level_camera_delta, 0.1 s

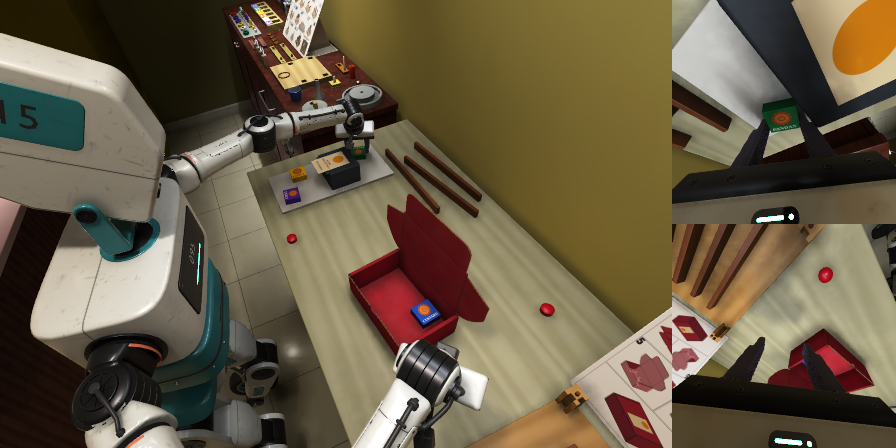R 132 703 244, 27 92 29, -87 10 49, 70. L -6 843 1142, 4 89 46, -100 0 8, 55. Base. Camera 874, -8 74 67, 99 11 0

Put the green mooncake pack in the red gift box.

L500500500500499500497 B500500500
